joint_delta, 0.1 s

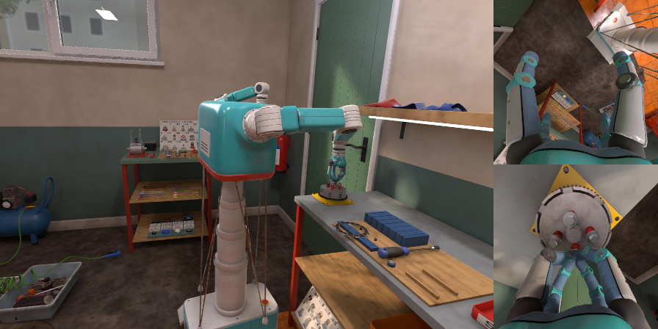R joints 92 27 -98 70 -77 68 164, 523 -83 99, 0 0 -100, 27 96 0, 1, tips 0 -7 119, 8 0 120, 0 7 120, -8 0 120. L joints 52 93 -20 129 -65 106 -34, 299 363 330, 0 0 -100, 0 -100 0, 126, tips 0 73 123, 73 0 123, 0 -73 123, -73 0 123. Torso joints 470. Base. Camera -366 -1096 482, 36 90 -24, 93 -36 3

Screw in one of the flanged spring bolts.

R491501512499488507301516t500492504i508500504m500508504r491500503 B500500500
